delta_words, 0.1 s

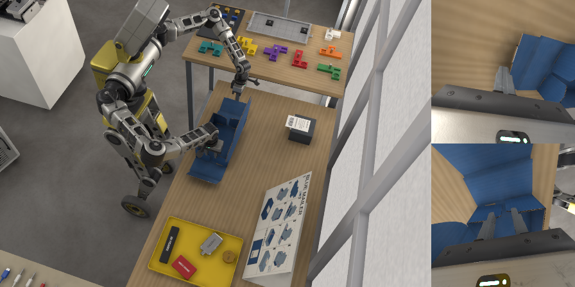R 20 1499 983, 5 99 10, -94 1 35, 35. L 156 1546 1354, -8 97 -23, -34 -24 -91, 0. Base. Camera 1579, 2 82 57, 100 -3 0

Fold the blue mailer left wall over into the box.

R left 1 down 9 near 2 tipleft 1 open 1 L left 6 down 4 near 20 tipnear 4 tipleft 2 open 1 B500500500
